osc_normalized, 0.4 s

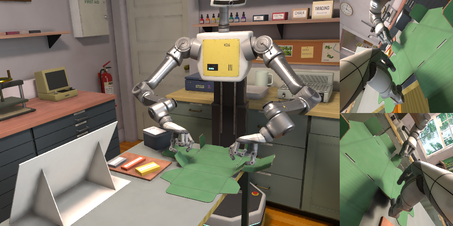R 669 -30 58, 38 21 -90, 3 97 23, 27, tips 15 21 122, 17 81 123, 7 47 80, -11 44 72. L 678 240 55, 36 -23 -90, 4 97 -24, 25, tips 15 -22 122, 17 -81 124, 7 -47 80, -11 -43 72. Base. Camera 1818 476 637, -86 -42 -30, -42 91 -5

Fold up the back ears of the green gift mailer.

[-0.008, -0.184, -0.138, 0.000, 0.000, 0.000, 0.49, -0.009, -0.028, 0.000, 0.000, 0.000, 0.000, 0.000, 0.000, 0.000, 0.000, 0.000, 0.000, 0.004, 0.185, -0.121, 0.000, 0.000, 0.000, 0.49, -0.004, 0.029, 0.003, 0.000, 0.000, 0.000, 0.000, 0.000, 0.000, 0.000, 0.000, 0.000, 0.000, 0.000, 0.000]
